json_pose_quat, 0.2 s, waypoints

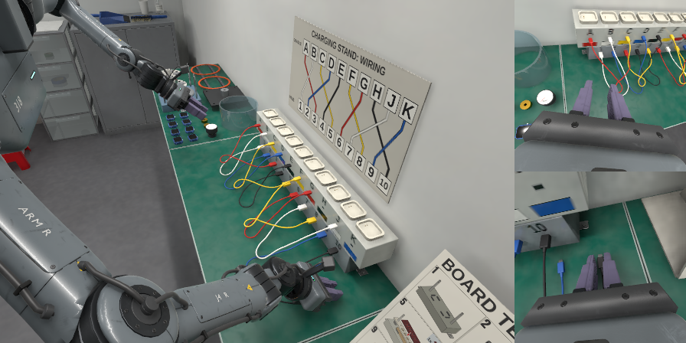R 615 -328 20, 77 1 -64, 1 -100 0, 16. L 464 352 187, 72 -25 -64, -33 -94 0, 30. Base. Camera 294 -663 713, 27 74 -61, 94 -34 1
{"right": {"position": [0.615, -0.328, 0.020], "rotation": [0.001, -0.905, -0.007, -0.426], "gripper": 0.016}, "left": {"position": [0.464, 0.352, 0.187], "rotation": [0.070, 0.893, -0.153, 0.417], "gripper": 0.030}, "base": [0.000, 0.000, 0.000]}

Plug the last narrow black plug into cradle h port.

{"right": {"position": [0.615, -0.328, 0.021], "gripper": 0.000}}
